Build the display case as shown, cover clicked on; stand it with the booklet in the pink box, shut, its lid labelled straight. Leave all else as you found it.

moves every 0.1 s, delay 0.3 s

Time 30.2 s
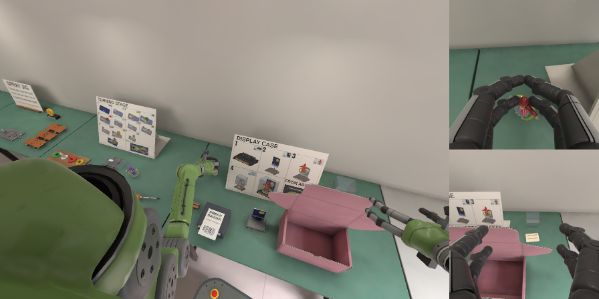C547 R619621303521557579597500474105t518439647i518560647m482560647r482440647e561642226 L486691400539560570588496454000t519506646i518493646m482486646r482514646e463646280 E527548

R502485494502501499500 L500489499r500496499
R504474489503503499500 L500484499
R506462484504504499500 L500482499e500501500
R508454481505505499500 L500477500e500501501
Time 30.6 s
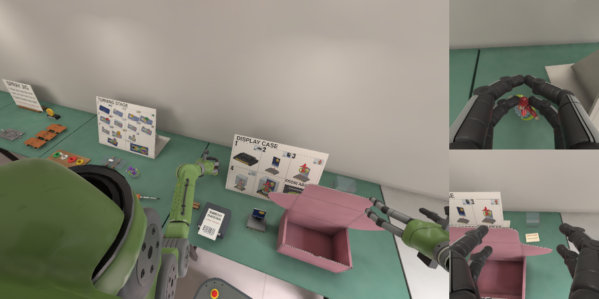C547 R620619303521557579597500474105t518439647i518560647m482560647r482440647e563641227 L486690400539560570589496454000t519506646i518493646m482486646r482514646e463646279 E527548

R509453481505505498500 L500473500e500500502
R508459484504504498500 L500473500
R505470488504503499500 L499479499
R503481492 L499486499
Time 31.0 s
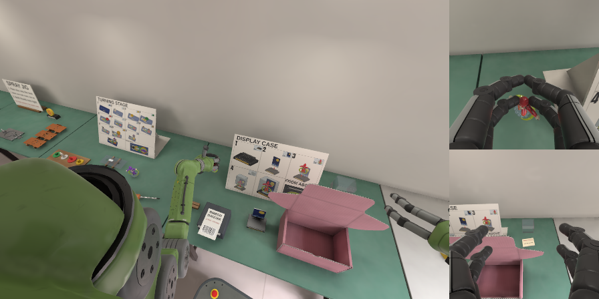C547 R623602296527551582595500468105t518439647i518560647m482560647r482440647e570634228 L486681400539560570589496454000t519506646i518493646m482486646r482514646e463646279 E527548

R501491496501501499500 L500493499
hold
hold
R499500499
